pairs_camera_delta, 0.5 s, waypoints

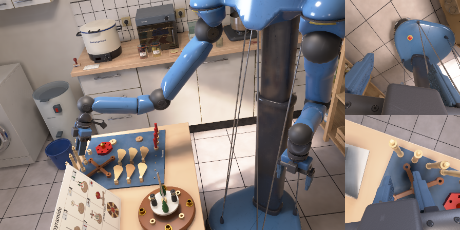R -418 160 1301, -23 91 34, -54 -41 74, 35. L 457 245 1086, 13 81 57, -75 -29 59, 94. Base. Camera 1008, -14 -81 -57

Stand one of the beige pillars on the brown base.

R: position x=-41 y=-8 z=+12 rotation rx=+1.5 ry=+2.5 rz=+0.7 | L: position x=+0 y=+0 z=+0 | base forward=+0 left=+0 turn_left=+0.0
